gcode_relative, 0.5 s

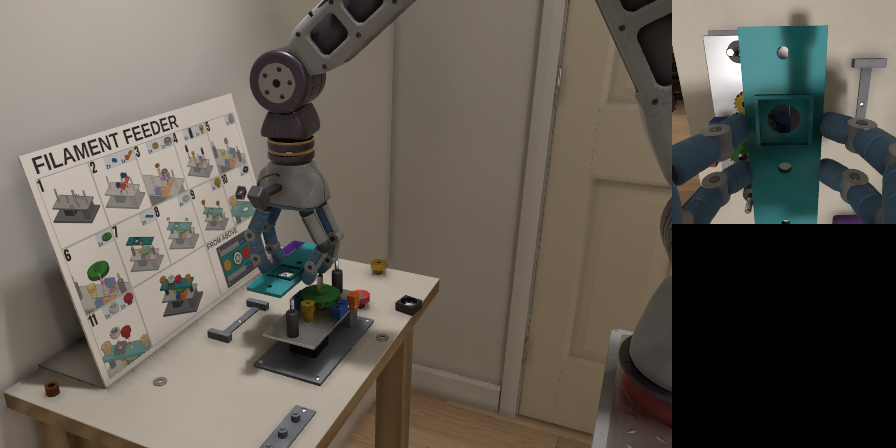R 793 74 115, 0 0 -100, 100 0 0, 44, tips 18 -29 146, 18 31 146, -18 30 146, -18 -30 146. Base. Camera 396 762 495, 41 -83 -37, -90 -44 -1

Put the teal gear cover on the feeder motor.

G91 G1 X-27.8 Y-0.6 Z-3.8 A0.0 B0.0 C0.0 S29.1
